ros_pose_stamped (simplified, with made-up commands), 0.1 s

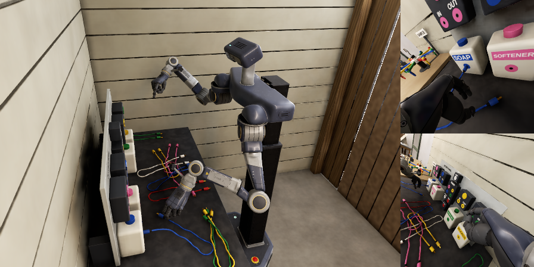R 406 -429 333, 12 32 -94, 76 58 30, 0, tips 33 78 94, 29 110 121, 6 41 64, -10 38 59, -22 37 54. L 458 277 67, 18 -11 -98, -70 -72 -5, 24, tips 15 -28 124, 24 -66 125, 6 -67 125, -10 -40 66, -21 -39 60. Base. Camera 567 1184 1014, -22 -83 -51, -97 24 2
right_pose: {position: {x: 0.4062, y: -0.4286, z: 0.3329}, orientation: {x: -0.426, y: -0.887, z: -0.175, w: 0.017}}
right_gripper: {position: 0.0000}
right_thumb: {thumb_x: 0.0326, thumb_y: 0.0783, thumb_z: 0.0943}
right_index: {index_x: 0.0291, index_y: 0.1097, index_z: 0.1214}
right_middle: {middle_x: 0.0057, middle_y: 0.0406, middle_z: 0.0637}
right_ring: {ring_x: -0.0098, ring_y: 0.0379, ring_z: 0.0587}
right_little: {little_x: -0.0221, little_y: 0.0373, little_z: 0.0543}
left_pose: {position: {x: 0.4581, y: 0.2774, z: 0.0669}, orientation: {x: 0.920, y: -0.377, z: 0.104, w: 0.015}}
left_gripper: {position: 0.0237}
left_thumb: {thumb_x: 0.0151, thumb_y: -0.0278, thumb_z: 0.1243}
left_index: {index_x: 0.0237, index_y: -0.0662, index_z: 0.1251}
left_middle: {middle_x: 0.0062, middle_y: -0.0667, middle_z: 0.1252}
left_ring: {ring_x: -0.0099, ring_y: -0.0400, ring_z: 0.0661}
left_little: {little_x: -0.0209, little_y: -0.0386, little_z: 0.0596}
base: {forward: 0.0000, left: 0.0000, turn_left: 0.000}

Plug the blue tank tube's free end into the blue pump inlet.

right_pose: {position: {x: 0.4064, y: -0.4284, z: 0.3326}, orientation: {x: -0.426, y: -0.887, z: -0.174, w: 0.017}}
right_thumb: {thumb_x: 0.0325, thumb_y: 0.0786, thumb_z: 0.0949}
right_middle: {middle_x: 0.0057, middle_y: 0.0406, middle_z: 0.0636}
right_little: {little_x: -0.0220, little_y: 0.0373, little_z: 0.0542}
left_pose: {position: {x: 0.4584, y: 0.2674, z: 0.0606}, orientation: {x: 0.917, y: -0.384, z: 0.103, w: 0.015}}
left_gripper: {position: 0.0240}
left_thumb: {thumb_x: 0.0152, thumb_y: -0.0275, thumb_z: 0.1243}
left_middle: {middle_x: 0.0061, middle_y: -0.0668, middle_z: 0.1251}
left_ring: {ring_x: -0.0099, ring_y: -0.0399, ring_z: 0.0660}
left_little: {little_x: -0.0206, little_y: -0.0386, little_z: 0.0597}
base: {forward: -0.0001, left: -0.0001, turn_left: 0.000}
